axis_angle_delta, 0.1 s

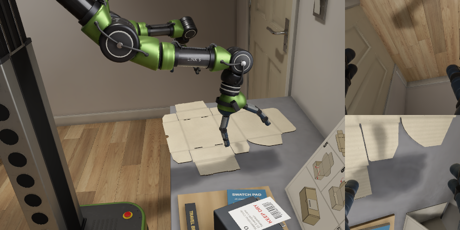R 656 -157 867, 39 -4 -92, 90 20 38, 125, tips 0 -71 145, 12 71 146, -12 71 146. L 491 468 859, 17 18 -97, -88 46 -7, 125, tips 0 71 146, 12 -71 146, -12 -71 146. Base. Camera 454 -1041 1423, -3 88 -47, 100 -2 -9

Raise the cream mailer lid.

right position: 2.5 -1.2 0.1; rotation: -0.35 -0.71 0.61 10.7; gripper: 10.2; thumb: 0.0 1.2 0.0; index: 0.0 -1.3 0.0; middle: 0.0 -1.3 0.0
left position: 1.8 -5.0 0.1; rotation: 0.42 -0.27 -0.87 12.1; gripper: 10.2; thumb: 0.0 -1.2 0.0; index: 0.0 1.3 0.0; middle: 0.0 1.3 0.0
base: 0.0 0.0 0.0
